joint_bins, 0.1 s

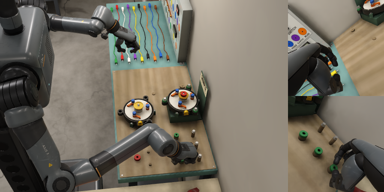R joints 13 35 -22 100 29 -61 13, 597 -244 18, 0 0 -100, 96 27 0, 5, tips 17 29 108, 25 57 109, 6 44 70, -13 41 62. L joints -21 49 -4 142 24 -73 36, 425 300 116, 0 0 -100, -100 -1 0, 9, tips 17 -28 108, 25 -64 109, 6 -44 75, -13 -40 66. Torso joints 725. Base. Camera 367 -922 1148, 7 67 -74, 99 -10 1

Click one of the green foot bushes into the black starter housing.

128 129 129 130 129 126 128 0 128 129 128 128 127 127 128 128 127 128 128 128 128 128 128 128 128 128 128 23 128 128 128 128 128 128 128 128 128 128 128 128 128 128 128 128
